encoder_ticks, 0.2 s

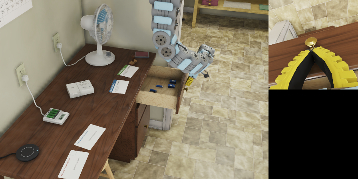R joints 92 -1 27 22 72 -29 -94, -12 -338 91, 30 0 -95, 0 100 0, 0. Torso joints 388. Base. Camera -142 1401 1262, 23 -78 -58, -96 -28 0
3094,2040,2360,2300,2872,1714,981,0,388,0,0,2048

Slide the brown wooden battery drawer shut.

3082,2036,2349,2308,2863,1716,1019,0,388,0,0,2048
